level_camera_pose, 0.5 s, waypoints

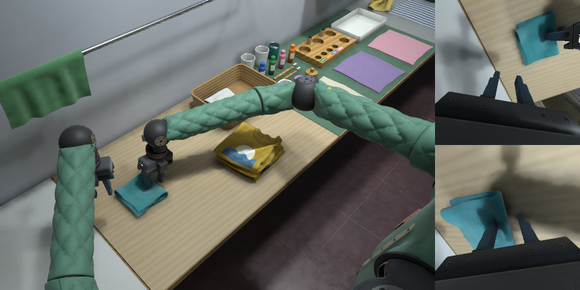R -202 1007 808, -14 98 -14, 69 20 69, 46. L -322 874 662, 9 100 1, 98 -9 18, 33. Base. Camera 1027, 1 71 70, 100 -2 0
R449752452486598486569520569046 L420719416509600501598491518033 B500500500

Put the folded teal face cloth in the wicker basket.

R449752451483597483569523569037
